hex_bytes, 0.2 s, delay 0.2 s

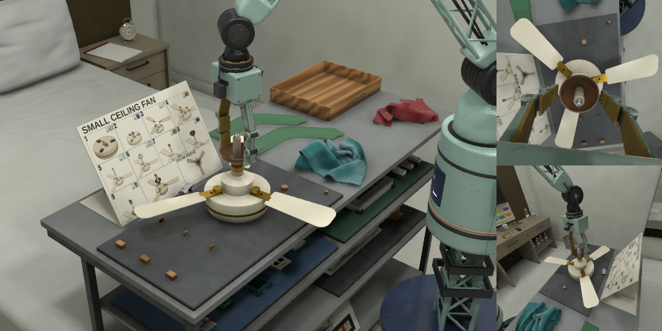R -30 877 1566, 0 100 0, 56 0 -83, 109. Base. Camera 1885, 0 51 86, 100 0 0

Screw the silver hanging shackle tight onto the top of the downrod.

7E47CF6307ED7E47399B0800800800
